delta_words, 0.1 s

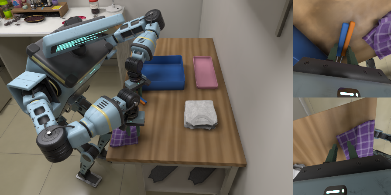R -99 819 675, 1 100 -1, -100 1 9, 32. L -95 858 970, 1 100 0, -77 1 -64, 28. Base. Camera 874, -3 67 74, 100 5 0

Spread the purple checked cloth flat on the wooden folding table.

R right 0 tipaway 0 L right 0 tipaway 0 open 14 B500500500
